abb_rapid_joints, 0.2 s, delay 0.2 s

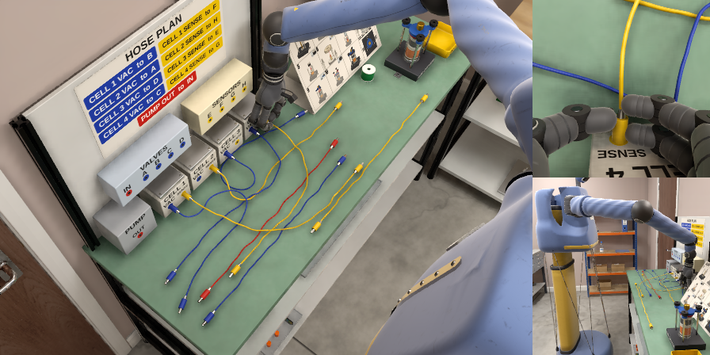R joints 85 38 -112 77 -61 9 32, 857 -309 30, -3 15 -99, -14 98 15, 5, tips 0 -16 158, 15 9 160, -15 15 160. Torso joints 879. Base. Camera 115 464 1319, 39 -40 -83, -72 -70 0
MoveAbsJ [85.0,38.4,-112.1,76.5,-60.5,9.4,31.8], vmax, fine, tool0;
g_MoveTo 5.4;
Set_thumb [0.0,-16.0,158.0];
Set_index [15.2,9.2,160.4];
Set_middle [-15.2,14.6,160.2];
Set_torso [879.2];
Set_base [0.0,0.0,0.0];

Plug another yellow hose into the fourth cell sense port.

MoveAbsJ [86.5,40.1,-111.3,80.0,-62.4,8.8,33.7], vmax, fine, tool0;
g_MoveTo 20.1;
Set_thumb [0.0,-21.0,159.0];
Set_index [15.2,20.6,160.0];
Set_middle [-15.2,20.4,160.1];
